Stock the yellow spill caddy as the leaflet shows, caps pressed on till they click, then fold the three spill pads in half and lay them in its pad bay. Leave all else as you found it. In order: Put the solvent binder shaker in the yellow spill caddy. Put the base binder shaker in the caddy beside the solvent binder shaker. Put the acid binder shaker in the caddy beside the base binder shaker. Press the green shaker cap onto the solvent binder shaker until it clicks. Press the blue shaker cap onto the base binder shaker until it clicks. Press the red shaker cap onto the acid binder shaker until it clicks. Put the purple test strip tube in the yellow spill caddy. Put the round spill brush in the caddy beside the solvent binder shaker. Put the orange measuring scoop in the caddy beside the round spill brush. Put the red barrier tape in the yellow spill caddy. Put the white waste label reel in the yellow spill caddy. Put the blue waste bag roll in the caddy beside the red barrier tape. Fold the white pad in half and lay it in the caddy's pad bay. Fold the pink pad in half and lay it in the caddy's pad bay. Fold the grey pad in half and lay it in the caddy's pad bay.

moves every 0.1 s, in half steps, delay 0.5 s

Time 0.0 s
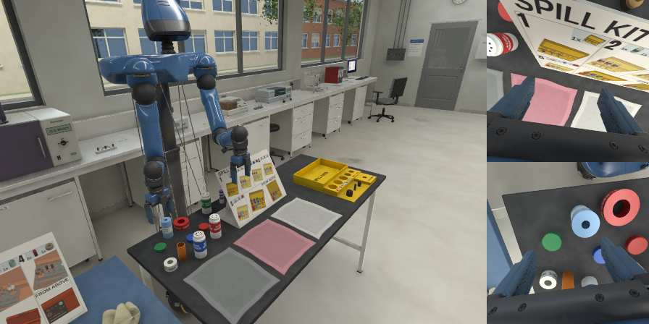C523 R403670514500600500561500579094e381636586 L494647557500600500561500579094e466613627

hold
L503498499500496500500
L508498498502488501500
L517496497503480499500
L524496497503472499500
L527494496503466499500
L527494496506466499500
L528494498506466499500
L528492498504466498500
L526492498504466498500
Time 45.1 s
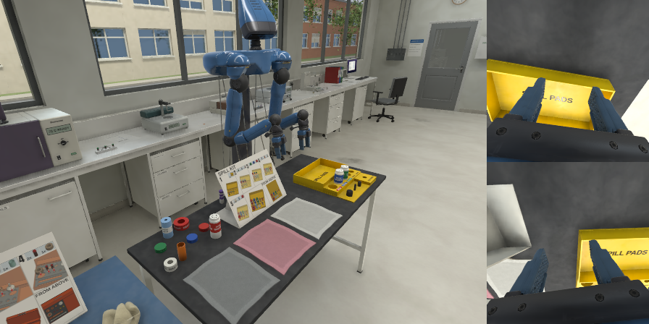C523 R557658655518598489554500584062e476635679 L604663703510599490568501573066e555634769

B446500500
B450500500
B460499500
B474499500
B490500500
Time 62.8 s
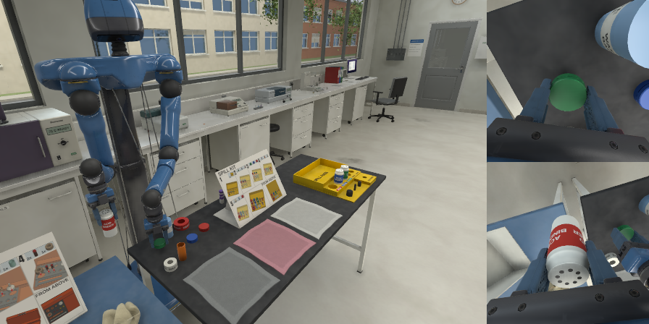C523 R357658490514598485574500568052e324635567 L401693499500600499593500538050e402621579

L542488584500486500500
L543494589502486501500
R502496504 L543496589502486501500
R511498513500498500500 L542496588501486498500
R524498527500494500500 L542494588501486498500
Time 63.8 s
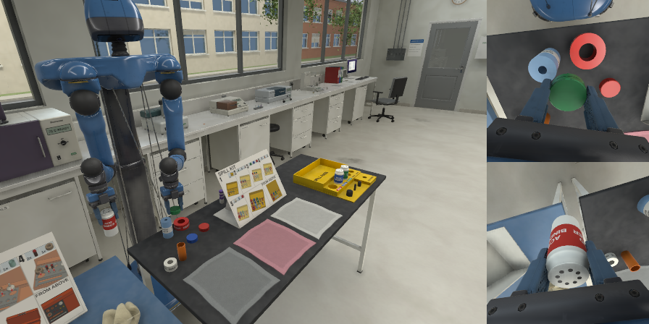C523 R358657491514598485573500568052e323635567 L416671530500600499585500553050e406634607

R558498561501488498500 L543496587501486498500
R558498561501488498500 L543496587501486498500
R559498562501488498500 L540496583500488500500
R559496562500488500500 L532496569500490500500
R556498560500490500500 L523498548501492498500
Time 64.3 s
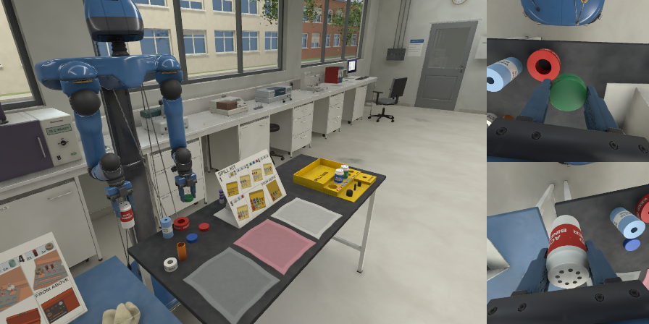C523 R372657506515598486567500575052e314633568 L428670555500600499577500564050e404636627

R545498546501492498500 L514500524
R532498532503492499500 L505500507
R518498517
hold
hold
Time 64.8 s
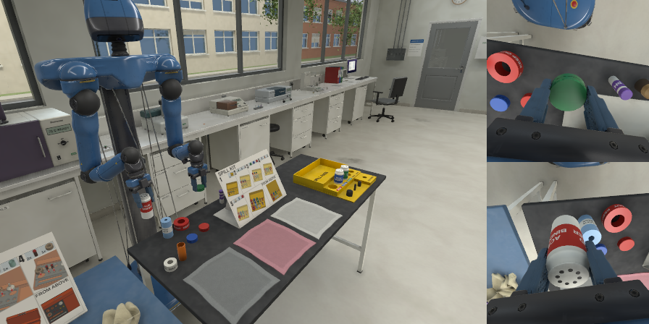C523 R387657523517598488558501582052e311634558 L438668577500600499569501573050e395636640

hold
hold
hold
hold
L500498500
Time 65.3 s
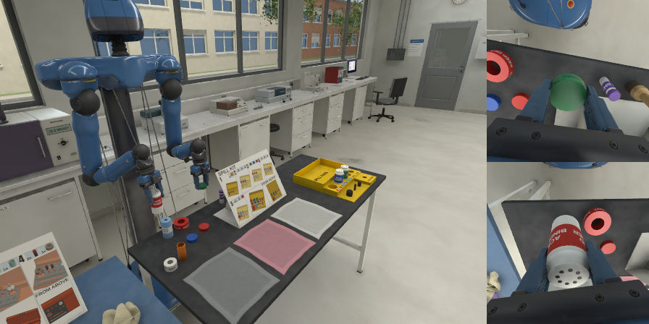C523 R395657531517598489553500585052e315635553 L440668580501600499568500574050e394635641

L500498500
hold
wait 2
B500503500
B500508500
B500512500
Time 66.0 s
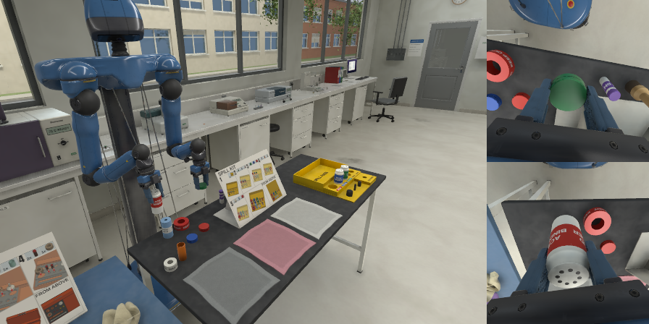C523 R395657530518598489553500585052e315635553 L440668580501600499568500574050e394635641

B500516500
B500520500
B500523500
B500526500
B499530500
B499534500
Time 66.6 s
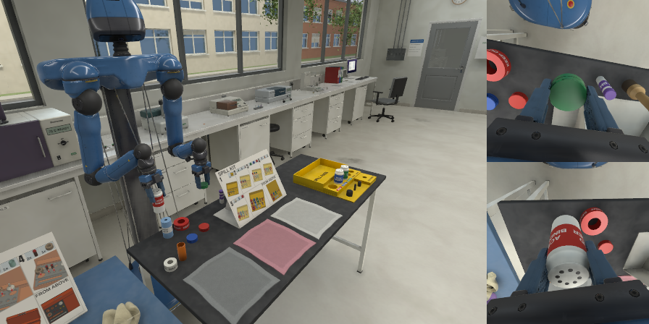C523 R397657533518598490553499585052e317635556 L442668583501600500568500574050e396635643

B500537500
B500540500
B500542500
B500545500
B500548500
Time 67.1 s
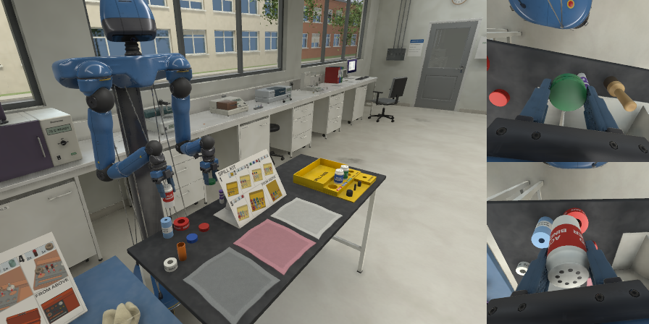C523 R407657544518598490553499585052e326635566 L452668594501600500568500574050e405635653

B499550500
B499552500
B500554500
B500555500
B500557500
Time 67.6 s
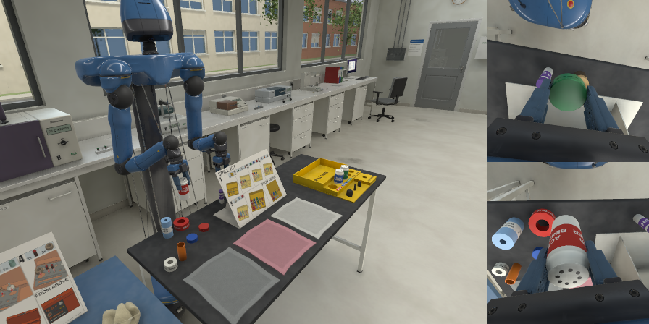C523 R423657561518598489553500585052e341635582 L468668611501600499568500574050e420635670

B499558500
B499559499
B499559500
B500560500
B500560500
